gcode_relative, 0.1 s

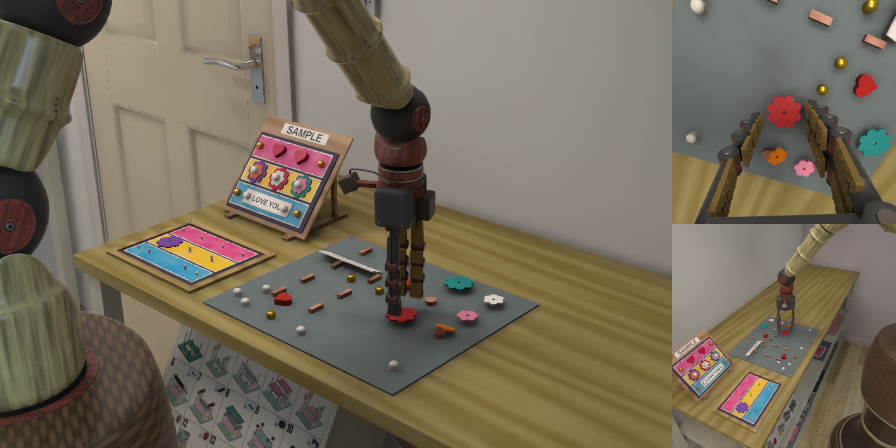R 583 251 46, 0 0 -100, 65 76 1, 52. Base. Camera 83 -966 716, 29 87 -39, 95 -32 -3

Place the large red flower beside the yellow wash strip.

G91 G1 X-0.3 Y0.2 Z-4.8
